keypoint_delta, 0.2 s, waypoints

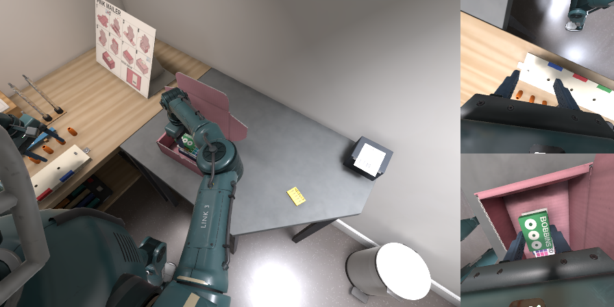R -167 698 466, 0 100 -1, 53 1 85, 49. L -601 633 385, 14 99 9, -46 14 -88, 70. Base. Camera 1594, 0 87 50, 100 0 0

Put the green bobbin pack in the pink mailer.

R501523500502500505497499497 L500500500 B500500500
